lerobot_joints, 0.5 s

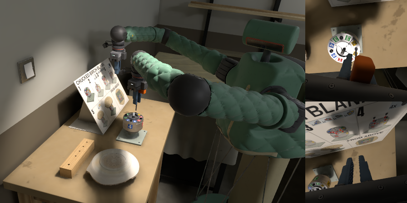R joints 107 62 -93 111 -79 98 -105, 707 -358 241, 0 0 -100, -43 -90 0, 14. L joints 109 21 -99 111 105 -82 45, 630 -96 186, 0 0 -100, -68 -73 -1, 19. Torso joints 631. Camera 823 977 739, -22 -87 -45, -98 20 10
{"right_j1.pos": 106.8, "right_j2.pos": 62.1, "right_j3.pos": -93.5, "right_j4.pos": 110.6, "right_j5.pos": -79.0, "right_j6.pos": 97.9, "right_j7.pos": -105.5, "right_grip.pos": 13, "left_j1.pos": 108.9, "left_j2.pos": 20.9, "left_j3.pos": -99.1, "left_j4.pos": 111.3, "left_j5.pos": 104.9, "left_j6.pos": -81.7, "left_j7.pos": 45.3, "left_grip.pos": 17, "t1.pos": 630.9}

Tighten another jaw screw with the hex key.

{"right_j1.pos": 106.9, "right_j2.pos": 62.1, "right_j3.pos": -93.4, "right_j4.pos": 110.6, "right_j5.pos": -79.0, "right_j6.pos": 98.0, "right_j7.pos": -105.5, "right_grip.pos": 13, "left_j1.pos": 114.1, "left_j2.pos": 20.0, "left_j3.pos": -104.7, "left_j4.pos": 111.2, "left_j5.pos": 108.7, "left_j6.pos": -76.3, "left_j7.pos": 107.1, "left_grip.pos": 0, "t1.pos": 630.0}
